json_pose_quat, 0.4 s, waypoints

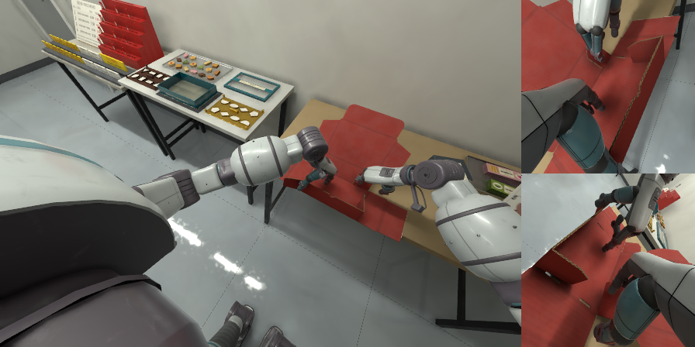R 707 -125 56, 33 -11 -94, 6 99 -10, 40, tips 21 17 153, 22 99 155, 8 54 93. L 612 73 36, -18 15 -97, -77 59 24, 79, tips 23 9 151, 22 -127 153, 8 -54 93. Base. Camera 132 38 720, 49 30 -82, 52 -85 0
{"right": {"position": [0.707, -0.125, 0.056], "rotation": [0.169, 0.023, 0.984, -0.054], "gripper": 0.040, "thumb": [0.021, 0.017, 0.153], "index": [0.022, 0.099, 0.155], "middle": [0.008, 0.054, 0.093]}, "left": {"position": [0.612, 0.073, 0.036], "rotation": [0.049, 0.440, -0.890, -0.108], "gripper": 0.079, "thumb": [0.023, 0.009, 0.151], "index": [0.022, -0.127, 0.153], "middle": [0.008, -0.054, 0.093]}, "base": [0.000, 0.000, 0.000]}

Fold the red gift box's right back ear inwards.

{"right": {"position": [0.723, -0.113, 0.045], "rotation": [0.174, 0.022, 0.983, -0.056], "gripper": 0.041, "index": [0.022, 0.101, 0.155]}, "left": {"position": [0.608, 0.077, 0.024], "rotation": [0.063, 0.437, -0.887, -0.136], "gripper": 0.064, "thumb": [0.022, 0.009, 0.151], "index": [0.024, -0.112, 0.156], "middle": [0.009, -0.054, 0.093]}}
